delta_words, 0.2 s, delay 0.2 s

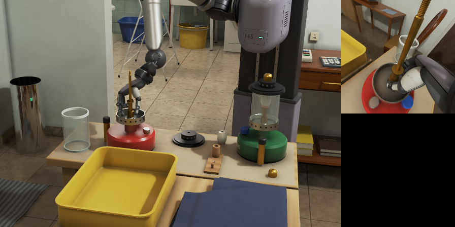R -126 596 1497, 8 84 -53, -99 12 4, 18, tips 13 17 105, 13 60 105, 6 36 62, -9 34 55. Base. Camera 720, 1 37 93, 100 -2 0

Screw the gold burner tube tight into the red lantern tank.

R right 2 down 1 near 2 ccw 52t500500500m500500501r500500500 B500500500
